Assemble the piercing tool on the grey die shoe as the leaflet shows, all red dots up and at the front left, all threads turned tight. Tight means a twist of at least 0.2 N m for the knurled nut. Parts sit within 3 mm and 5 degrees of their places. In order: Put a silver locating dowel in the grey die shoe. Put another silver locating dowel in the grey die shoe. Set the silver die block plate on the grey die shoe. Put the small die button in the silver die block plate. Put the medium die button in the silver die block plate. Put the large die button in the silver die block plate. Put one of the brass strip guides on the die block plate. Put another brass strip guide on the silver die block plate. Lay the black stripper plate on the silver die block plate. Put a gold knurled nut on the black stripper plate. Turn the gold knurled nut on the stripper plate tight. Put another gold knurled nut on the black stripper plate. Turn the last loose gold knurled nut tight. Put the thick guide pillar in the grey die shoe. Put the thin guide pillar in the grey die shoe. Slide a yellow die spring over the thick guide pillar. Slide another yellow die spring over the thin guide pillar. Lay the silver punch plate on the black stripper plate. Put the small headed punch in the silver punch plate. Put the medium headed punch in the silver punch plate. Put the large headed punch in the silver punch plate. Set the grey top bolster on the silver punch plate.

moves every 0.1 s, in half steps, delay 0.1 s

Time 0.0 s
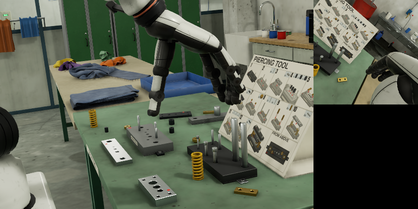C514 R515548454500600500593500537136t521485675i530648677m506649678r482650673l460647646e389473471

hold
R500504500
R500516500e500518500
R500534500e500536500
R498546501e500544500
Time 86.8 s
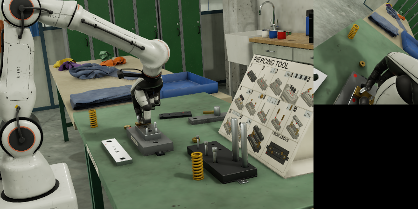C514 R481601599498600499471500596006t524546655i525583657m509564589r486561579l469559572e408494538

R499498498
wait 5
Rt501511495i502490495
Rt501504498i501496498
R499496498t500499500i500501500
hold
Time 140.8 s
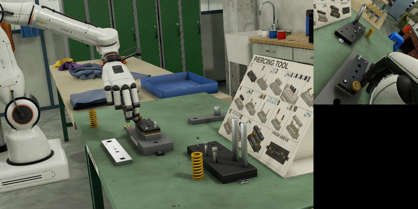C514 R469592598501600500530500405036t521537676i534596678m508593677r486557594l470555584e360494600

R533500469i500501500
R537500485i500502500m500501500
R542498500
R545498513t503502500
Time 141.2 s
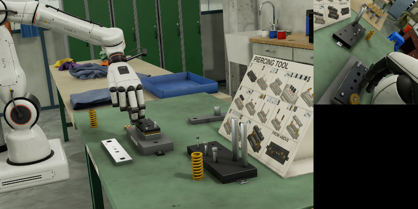C514 R475592592500600501530501404038t518535676i534595678m509595678r486557594l470555584e365493603

R548498518t509506500
R536498525t511511500
R519498535t506510499
R507498531t500501500
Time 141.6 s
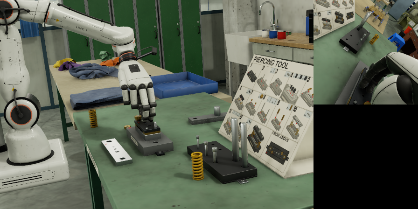C514 R484592596500600500530500404038t522537677i533595678m509596678r486557594l470555584e374493604

Rt498498500
hold
Rt498499500
hold
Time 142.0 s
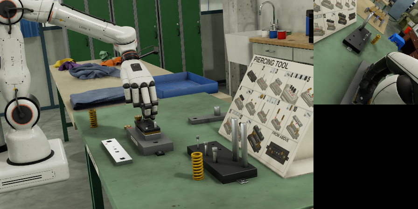C514 R485592600500600500529500404037t522538677i533595678m509596678r486557594l470555584e376493605

R493500511
R483500526
R471500522
R462500502
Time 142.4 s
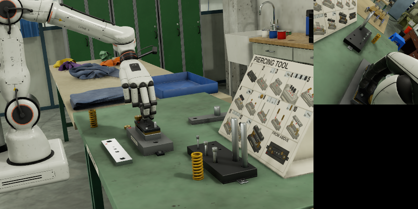C514 R483592603501600500529500404037t521538676i534595678m509596678r486557594l470555584e375493605

R452500486
R447502485m499491498
R451500485m499489497
R454502481m500492498
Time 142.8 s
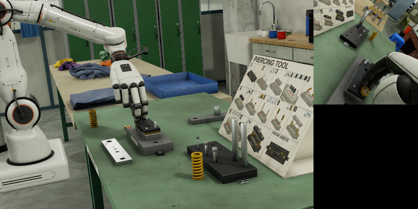C514 R475592601502600500530500405042t521537676i535601679m509599679r486557594l470555584e366493602

R473502474i498490498m500499500
R502500464i499492499m500502501
R521500462i500499500m500503501
R531500470
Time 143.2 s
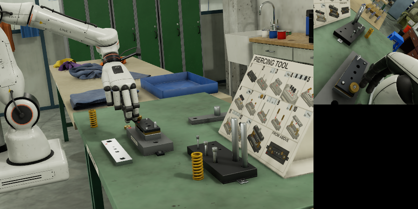C514 R470592596501600500530500405035t521537676i533594677m509594677r486557594l470555584e360494601

R537500485i500502500m500501500
R542498500
R545498513t503501500
R548498518t509504500
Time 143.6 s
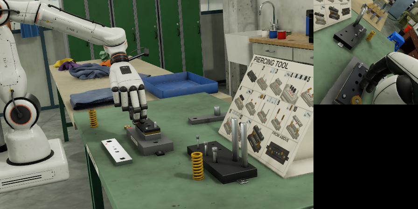C514 R477592592499600501530501404041t513533677i533595678m509596678r486557594l470555584e367493603

R539498526t511510499
R520500537t506510499
R500500542t501502500
R486498539t498499500
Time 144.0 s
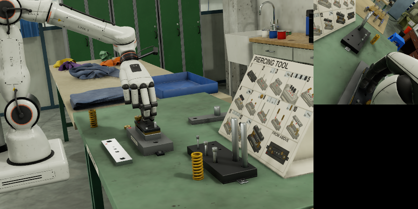C514 R485592598500600500529500404036t523538676i533596678m509596678r486557594l470555584e375493605

R471498522
R461500500
R453502488
R448502487m499492498
